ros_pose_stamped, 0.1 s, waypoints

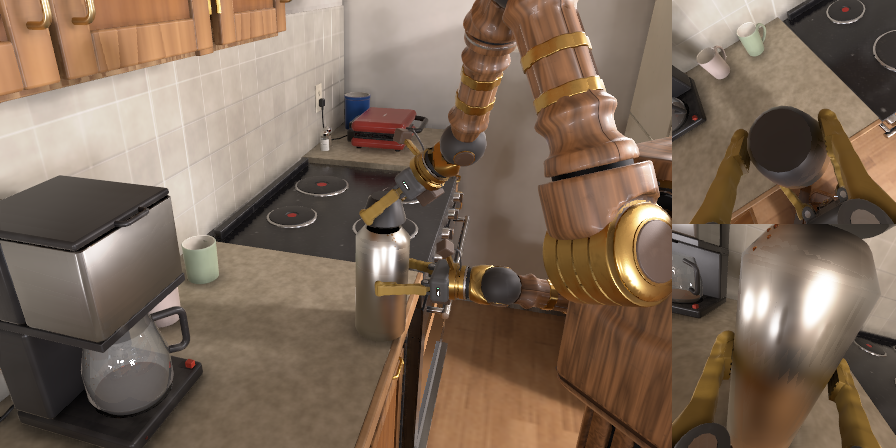R 490 216 130, 74 66 -8, 67 -75 0, 99. L 504 228 270, 64 30 -71, 43 -90 0, 73. Camera -250 702 657, 81 -40 -43, -45 -89 -1
right_pose: {position: {x: 0.4896, y: 0.2162, z: 0.1304}, orientation: {x: -0.687, y: -0.262, z: -0.633, w: 0.242}}
right_gripper: {position: 0.0990}
left_pose: {position: {x: 0.5042, y: 0.2280, z: 0.2703}, orientation: {x: -0.902, y: -0.201, z: -0.372, w: 0.085}}
left_gripper: {position: 0.0732}

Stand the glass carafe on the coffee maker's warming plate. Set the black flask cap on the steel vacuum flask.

right_pose: {position: {x: 0.4892, y: 0.2164, z: 0.1308}, orientation: {x: -0.690, y: -0.264, z: -0.630, w: 0.240}}
right_gripper: {position: 0.0899}
left_pose: {position: {x: 0.5038, y: 0.2281, z: 0.2694}, orientation: {x: -0.904, y: -0.193, z: -0.371, w: 0.084}}
left_gripper: {position: 0.0641}
